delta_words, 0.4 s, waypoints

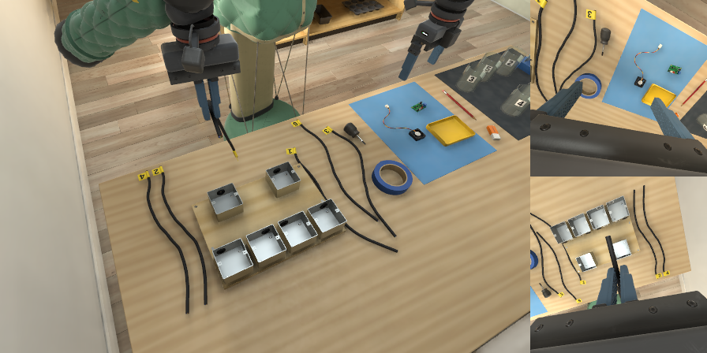R -90 370 401, 4 99 -15, -95 -1 -32, 7. L 409 457 674, 0 100 0, 81 0 59, 110. Camera 1539, 2 82 57, 100 -2 0

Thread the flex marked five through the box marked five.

R right 79 up 4 away 64 tipaway 1 ccw 4 close 7 L right 0 tipaway 0
